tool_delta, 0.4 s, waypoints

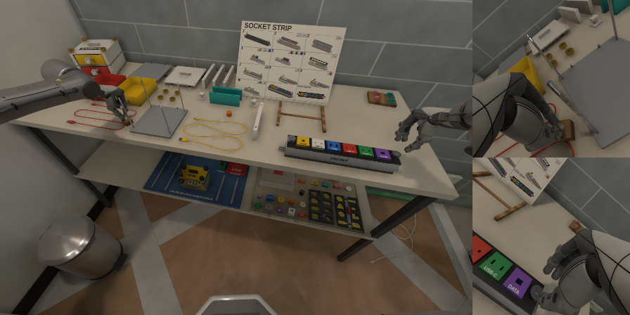R 496 410 418, 1 100 0, 15 0 99, 28, tips 15 28 134, 25 73 136, 7 73 135, -11 43 71. L -443 475 641, 0 100 -1, -22 0 -97, 0, tips 17 -40 134, 18 -60 136, 7 -47 77, -11 -44 69. Base. Camera 1368, 0 75 66, 100 0 0

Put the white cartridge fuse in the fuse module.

R500500500t500500501i500500500m500500500r500500500 L500500463501500500500t501491497i501510497m500500496r500500495 B500500500
